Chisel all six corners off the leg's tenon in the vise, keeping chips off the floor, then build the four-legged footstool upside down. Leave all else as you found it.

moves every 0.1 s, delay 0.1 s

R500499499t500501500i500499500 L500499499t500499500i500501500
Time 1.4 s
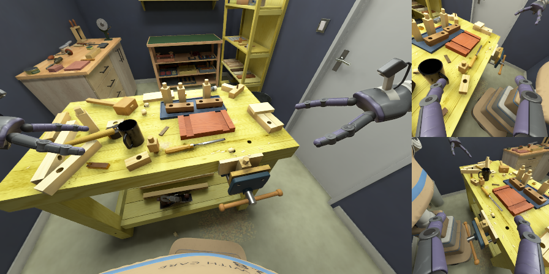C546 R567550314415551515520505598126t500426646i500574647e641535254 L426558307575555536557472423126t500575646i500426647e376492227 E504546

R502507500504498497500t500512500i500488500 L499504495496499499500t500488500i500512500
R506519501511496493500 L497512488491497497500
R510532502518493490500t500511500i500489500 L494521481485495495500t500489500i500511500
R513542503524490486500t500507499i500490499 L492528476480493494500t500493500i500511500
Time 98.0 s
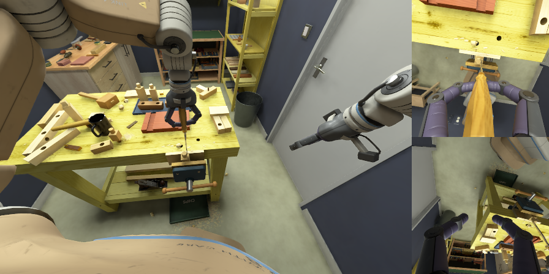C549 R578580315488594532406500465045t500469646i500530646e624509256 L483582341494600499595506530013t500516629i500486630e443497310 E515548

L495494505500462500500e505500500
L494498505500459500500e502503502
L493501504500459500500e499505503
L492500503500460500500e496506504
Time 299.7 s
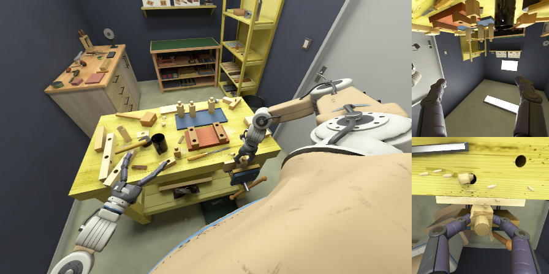C549 R554657349498600505597500524031t500478645i500526646e595552335 L447607318526500597403500526126t500574646i500426647e415599196 E460548

R500469499
R500469499
R499469498
R499468498
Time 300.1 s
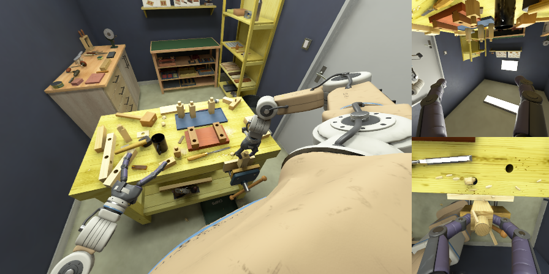C549 R554644349498600505597501524031t500478645i500526646e598546333 L447607318526500597403500526126t500574646i500426647e415599196 E460548

R500468499
R500468503
R501469508
R502479520
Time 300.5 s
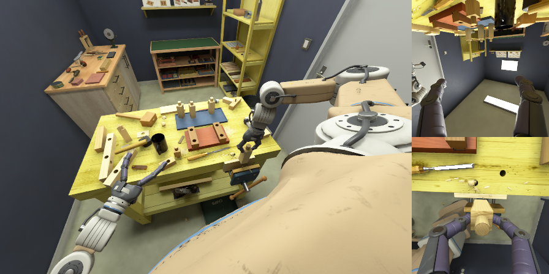C549 R554631351498600506597501524031t500478645i500526646e601541332 L447607318526500597403500526126t500574646i500426647e415599196 E460548

R503491532
R503497538
R503499538
R504499539
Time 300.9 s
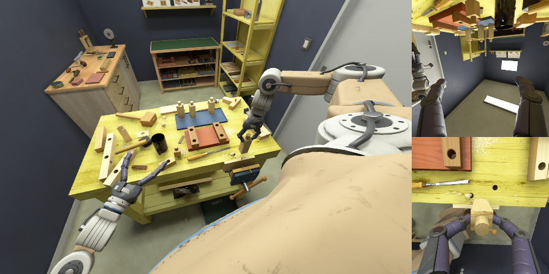C549 R555628364498600504597501524031t500478645i500526646e599541334 L447607319526500597403500526126t500574646i500426647e415599196 E460548

R504499539e480502513
R504499539
R503500538502500499500
R501503535507500496500e476501512
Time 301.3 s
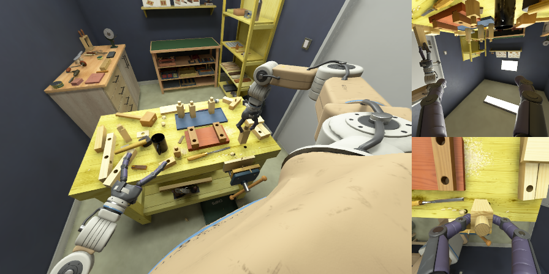C549 R557628382498600504597501524031t500478645i500526646e591542339 L447607318526500597403500526126t500574646i500426647e415599196 E460548

R499505530513500492500
R497507521516500490500
R496509514518500489500
R495509509519500489500
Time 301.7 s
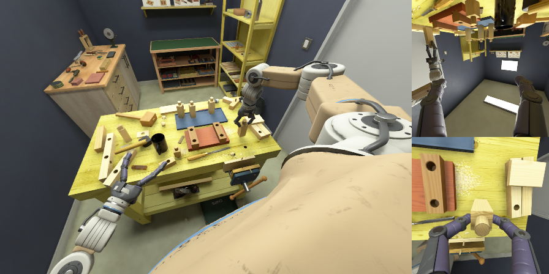C549 R556631394509597521596486523031t500478645i500526646e583543342 L447607318526500597403500526126t500574646i500426647e415599195 E460548

R494508508519500490500
R495508506519500490500
R497509503519500489500
R498508501518500489500
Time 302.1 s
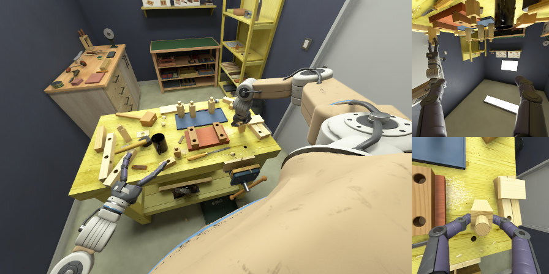C549 R555635399523586546593466516031t500478645i500526646e580547343 L447607318526500597403500526126t500574646i500426647e415599196 E460548

R499508499518500489500
R499508498518500489500
R499507497518499490500
R500505498514499492500
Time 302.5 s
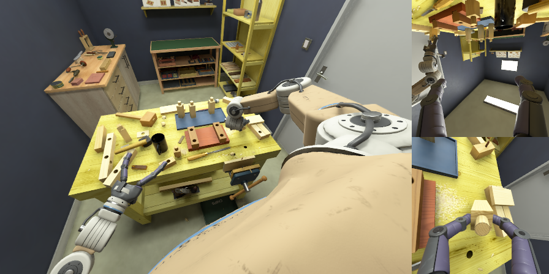C549 R555639400536566566586449505031t500478645i500526646e572555343 L447607318526500597403500526126t500574646i500426647e415599196 E460548

R500503498510500494500
R500501498506500496500
hold
R500498498
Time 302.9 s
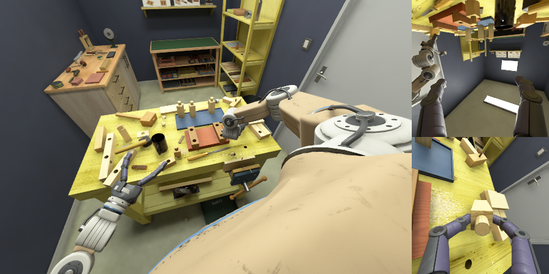C549 R555641400540554574582442498031t500478645i500526646e567561342 L447607318526500597403500526126t500574646i500426647e415599196 E460548

hold
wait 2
R496491493495500504500 L500499499500502500500t500488500i500512500
R492483488488500508500 L500500499500503500500
R489476485483501511500 L500501499500504500500t500489500i500511499
